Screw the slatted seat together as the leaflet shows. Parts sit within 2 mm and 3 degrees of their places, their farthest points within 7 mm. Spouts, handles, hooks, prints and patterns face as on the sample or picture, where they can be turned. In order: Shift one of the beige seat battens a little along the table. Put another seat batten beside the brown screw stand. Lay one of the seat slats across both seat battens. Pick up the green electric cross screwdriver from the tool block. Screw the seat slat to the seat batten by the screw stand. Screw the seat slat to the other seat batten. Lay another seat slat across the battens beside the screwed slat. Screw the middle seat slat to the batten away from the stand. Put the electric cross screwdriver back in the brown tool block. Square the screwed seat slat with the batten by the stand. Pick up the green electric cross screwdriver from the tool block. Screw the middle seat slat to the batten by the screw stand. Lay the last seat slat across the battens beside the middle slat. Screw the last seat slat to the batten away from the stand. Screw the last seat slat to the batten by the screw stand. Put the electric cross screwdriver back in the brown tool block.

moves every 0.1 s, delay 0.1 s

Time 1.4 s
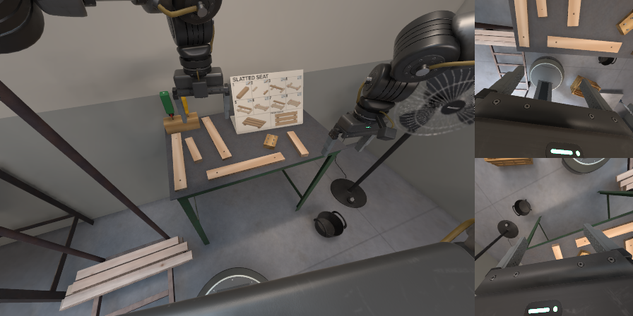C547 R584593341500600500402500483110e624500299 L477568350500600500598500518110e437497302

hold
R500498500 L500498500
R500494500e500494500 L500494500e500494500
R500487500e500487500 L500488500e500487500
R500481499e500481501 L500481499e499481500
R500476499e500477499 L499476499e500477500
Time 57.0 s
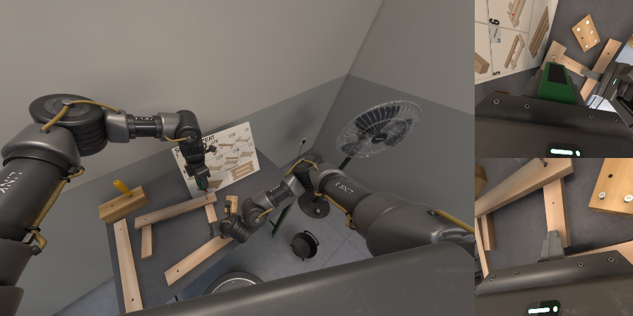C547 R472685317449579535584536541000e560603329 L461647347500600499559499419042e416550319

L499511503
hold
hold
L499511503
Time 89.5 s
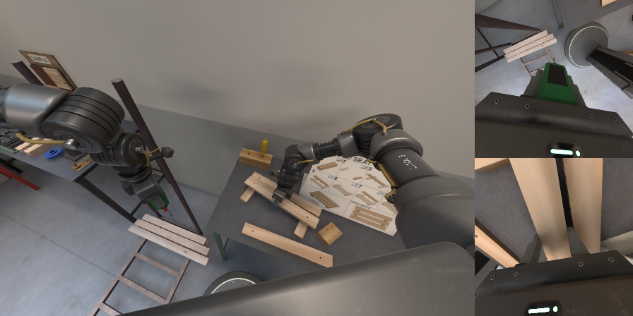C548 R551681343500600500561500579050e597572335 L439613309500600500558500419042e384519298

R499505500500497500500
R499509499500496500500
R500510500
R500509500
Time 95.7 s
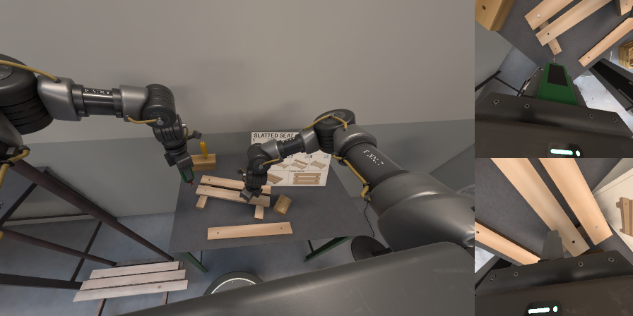C547 R507674343493599515558492581000e564573341 L453627348500600499558499419042e409533314

R440510500506500504500 L519519554
R439509500507500503500 L520520554
R439507500507500503500 L518519548
R438504499507500503500e447507485 L515518539
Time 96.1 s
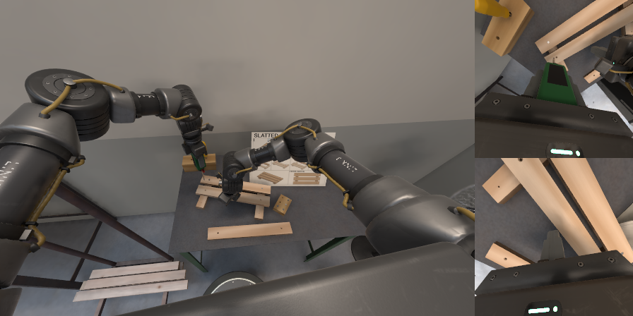C548 R483678343489597524559487580000e543579336 L460636368500600499558499419042e430543319

R439501499507500503500 L509515525
R440500499507500503500 L505513513
R449502499506500503500 L501508504
R460505499505500503500
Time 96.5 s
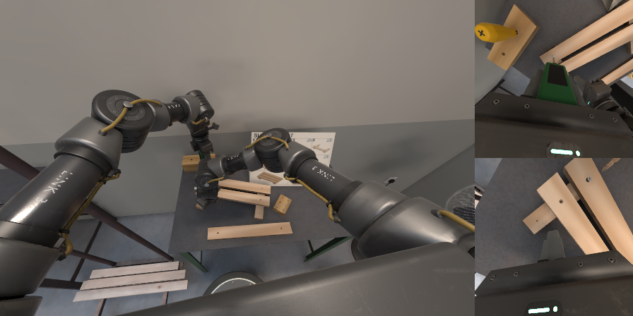C548 R462678343485594531559483579000e527581331 L463641375500600500558500419042e440550320

R478509500
R491512500
R499512500
R500510500
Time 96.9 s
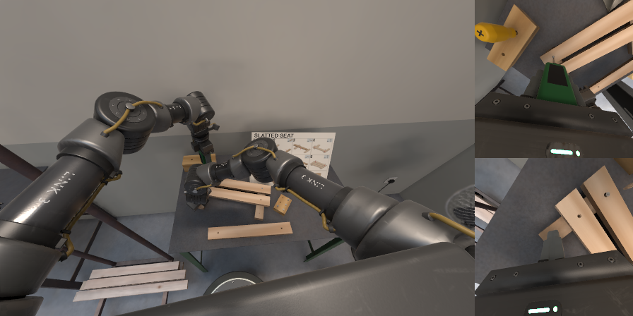C548 R454682343484593534560482578000e518585325 L463642375500600500558500419042e441551320

R500508500
R500506499
R500504499
R501503500
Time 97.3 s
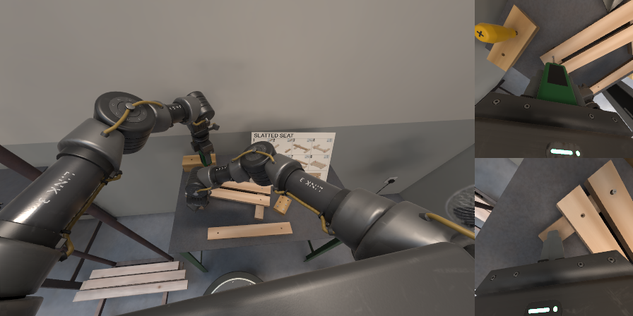C548 R454686343484593534560482578000e518587324 L463642375500600500558500419042e441551320

R503502499e505506500
R504502499e508508501
R504502499
hold
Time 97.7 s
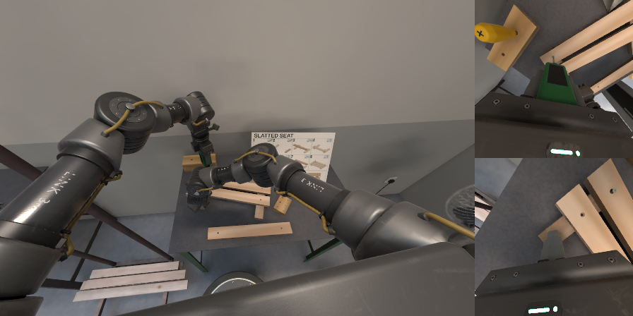C547 R455686343483592534560482578000e520589324 L463642375500600500558500419042e441551320

hold
R502502500
R501502500
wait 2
R503502500
R504502499
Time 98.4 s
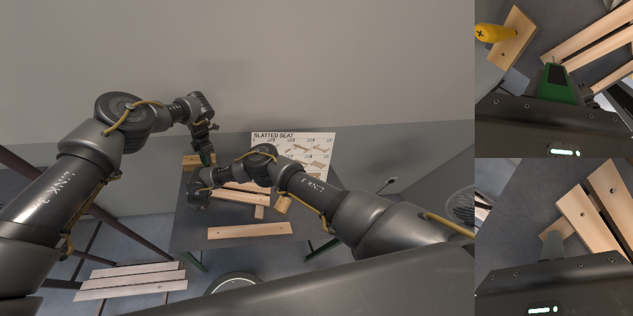C547 R454686343483593534560482578000e519589324 L463642375500600500558500419042e441551320

hold
hold
R502502500
R501503500
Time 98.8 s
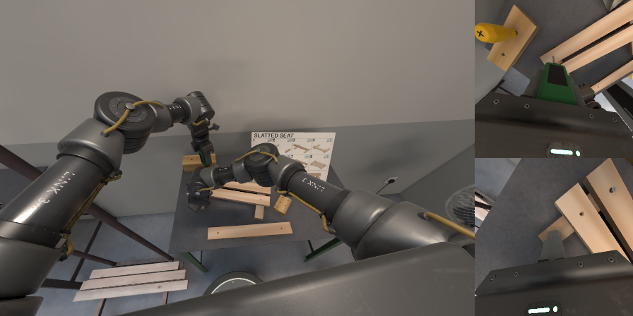C547 R455686343483592534560482578000e520589324 L463642375500600500558500419042e441550320

R501506500
R501508499
R502509499
hold
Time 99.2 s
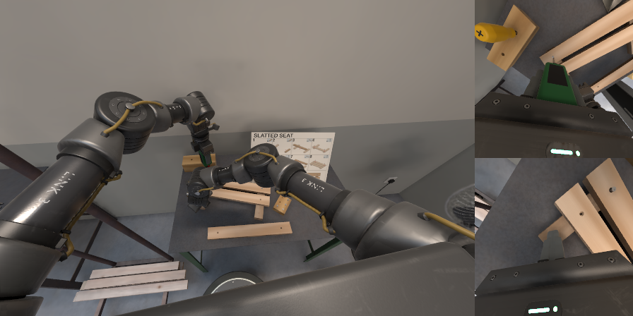C547 R455686344483592534560482578000e519589324 L463641375500600500558500419042e440551320

hold
L498505500
L496510499
L496514499
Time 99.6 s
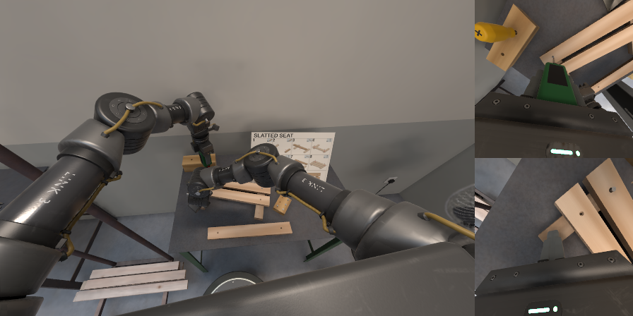C547 R455686344483592535560482578000e520589325 L462643375500600500558500419042e440552320

L496513500
L498512501
L499510501
R501509500 L500509502
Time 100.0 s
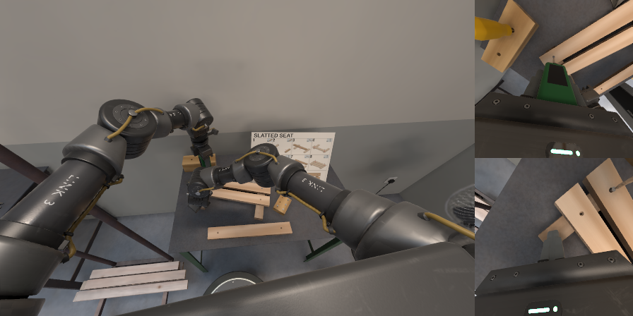C547 R455686343483592535560482578000e520589325 L461648375500600500558500419042e440555320

R501510501 L499509503
L499510503
L498511503
L499511503
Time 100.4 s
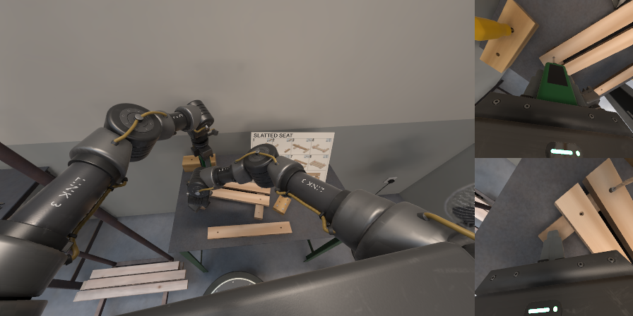C547 R454686344483592535560482578000e519590325 L461649376500600500559500419042e441557321

L499511503
hold
hold
L499511503
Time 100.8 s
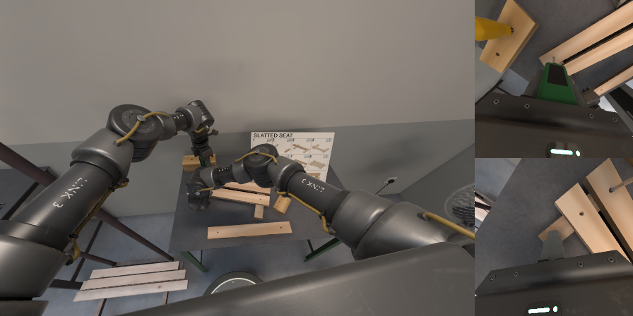C547 R454686345483592535560482578000e519590325 L461649376500600500559500419042e442557321

L499512503
hold
hold
hold
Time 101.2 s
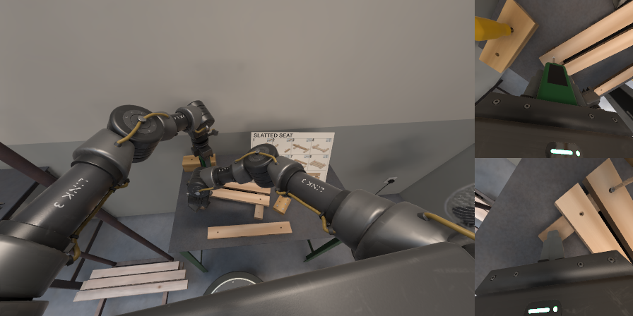C547 R454686345483592535560482578000e519590325 L461649376500600500559500420042e442558321

L499512503
hold
hold
hold
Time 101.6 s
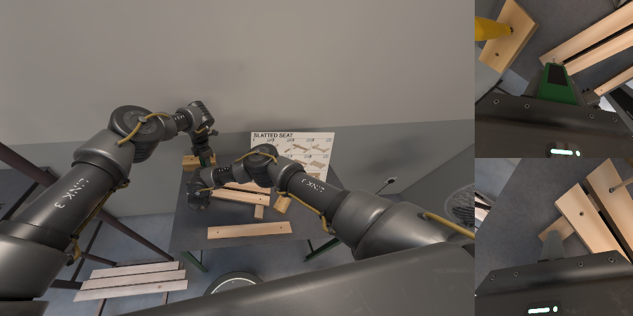C547 R454686345483592535560482578000e519590325 L461649376500600500559500420042e442558321

hold
L499511502
hold
hold
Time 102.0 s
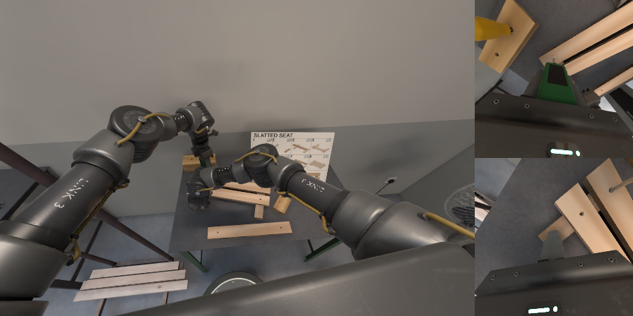C547 R454686344483592535560482578000e519590325 L461650376500600500559500420042e442558321

hold
hold
hold
L499511503
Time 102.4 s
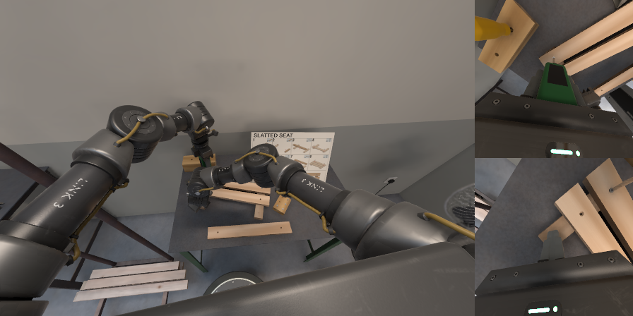C547 R454686344483592535560482578000e519590325 L461650376500600500559500420042e442558321

hold
hold
hold
hold
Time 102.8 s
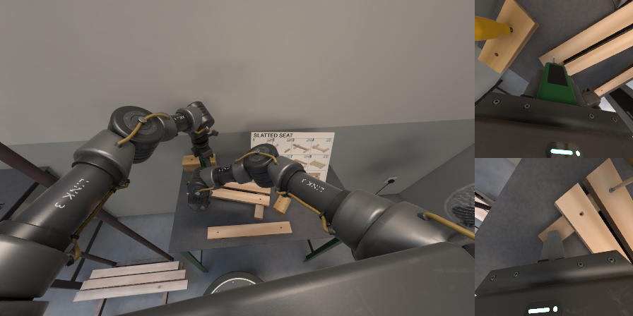C547 R454686344483592535560482578000e519590325 L461650376500600500560500420042e442558321

hold
hold
hold
L499511502
hold
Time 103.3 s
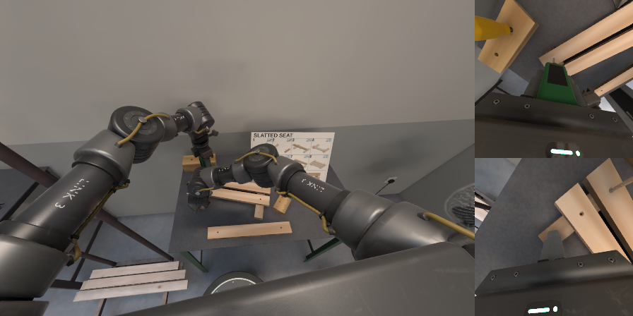C547 R454686344483592535560482578000e519590325 L461650376500600500560500420042e442558321

hold
hold
L499506502
R501509499 L500500500
L500491500
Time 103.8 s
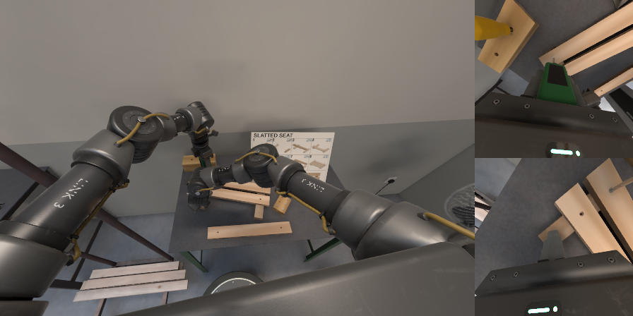C547 R454686344483592535560482578000e519589325 L461650376500600500559500419042e441557321

L499482501
L499478501
L500481500
L500489500
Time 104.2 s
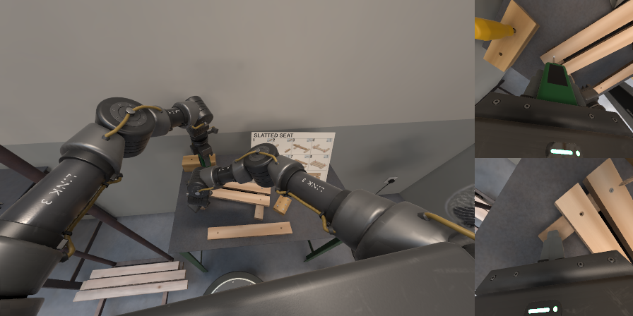C547 R455686344483592535560482578000e520589325 L461644375500600500558500419042e439552321

hold
hold
hold
hold
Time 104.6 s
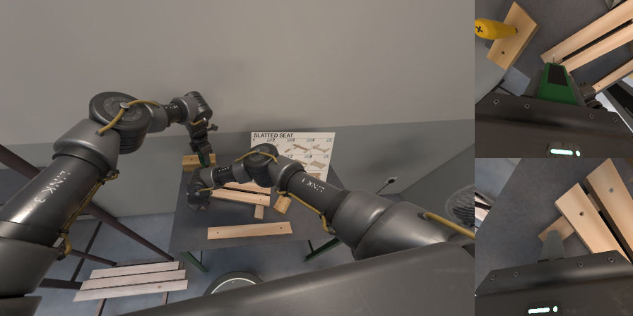C547 R455686343483592535560482578000e520589324 L461642375500600500558500419042e438551320

hold
hold
L499501502
L499501503
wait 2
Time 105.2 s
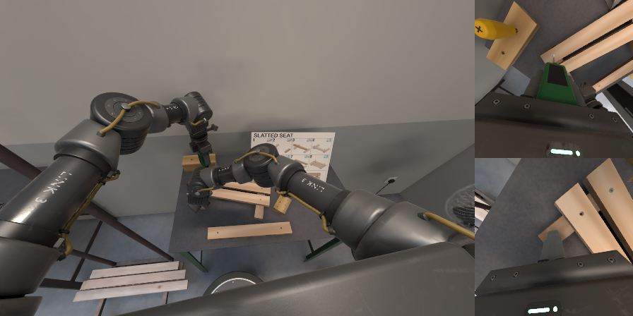C547 R455686343483592535560482578000e520589324 L461642375500600500558500419042e439551320

hold
R501504500 L500492500
R501499500 L500482497
R501492500 L500470487
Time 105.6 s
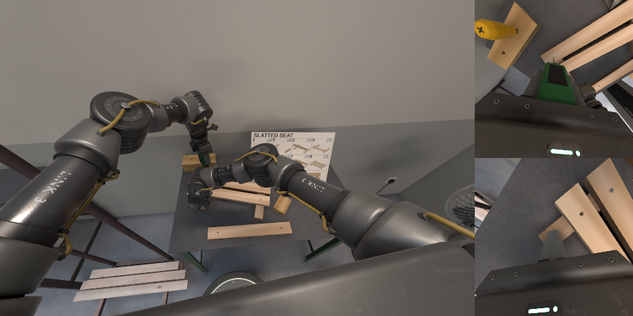C547 R455686343483592534560482578000e520589324 L461640375500600500558500419042e439551320

R503485498 L502462473
R513480488497500498500 L503456463
R524481476494500497500 L503456460
R534487468491500496500 L503460463e476463490
